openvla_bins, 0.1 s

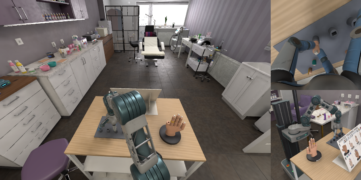R -150 275 767, 0 81 59, -22 -58 78, 11, tips 0 -15 156, 117 0 144, 0 15 157, -117 0 144. Base. Camera 752, 0 -81 -59

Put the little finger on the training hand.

130 122 123 128 128 128 0 128 128 128 126 128 129 128 128 128 129 128 129 128 128 128
